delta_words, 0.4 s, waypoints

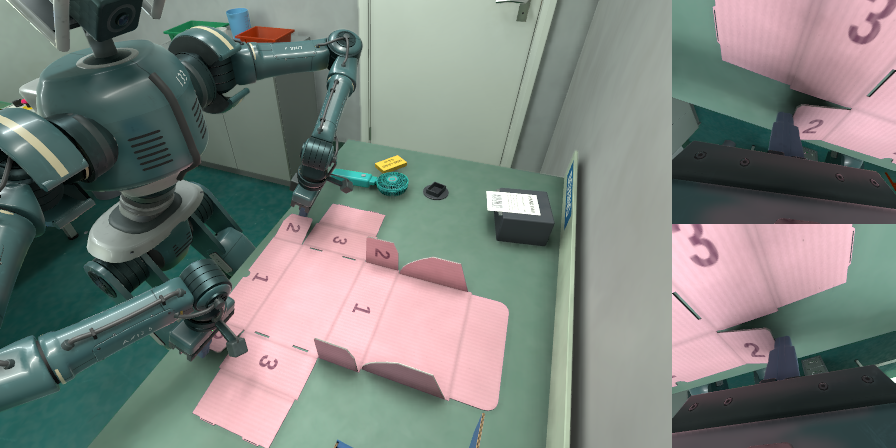R -289 640 389, -32 95 6, -44 -9 -89, 0. L -123 641 775, -27 94 20, -35 10 -93, 0. Base. Camera 676, -4 66 75, 100 6 0

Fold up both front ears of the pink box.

R right 3 up 6 away 7 tipaway 3 ccw 1 L left 2 up 6 near 7 tipnear 2 cw 1 tipleft 2 open 1
